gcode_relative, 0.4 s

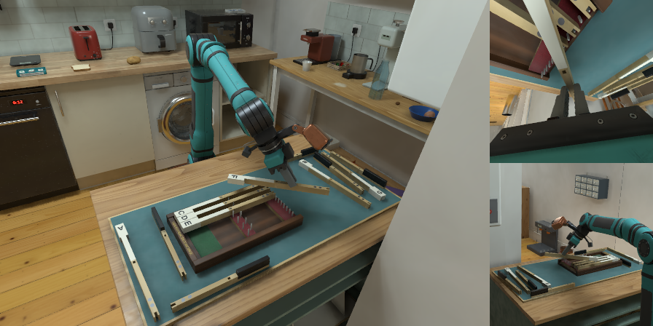R 746 103 997, 29 47 -84, -86 52 -1, 12. Camera 1342 -302 1520, -77 33 -55, 36 93 4

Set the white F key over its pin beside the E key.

G91 G1 X2.5 Y-85.1 Z-1.3 A0.3 B0.0 C24.8 S0.0
